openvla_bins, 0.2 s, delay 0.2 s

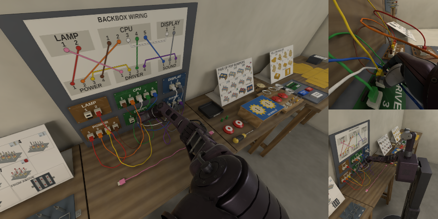R -147 66 827, -40 13 91, -83 36 -42, 6, tips 15 27 104, 13 52 105, 5 38 53, -9 36 47, -18 35 43. Base. Head -47 43. Camera 1577, 0 -73 -68

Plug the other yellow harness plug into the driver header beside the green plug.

127 130 130 145 120 136 0 128 128 128 128 128 128 128 128 128 128 128 128 128 128 128 128 128 128 128 128
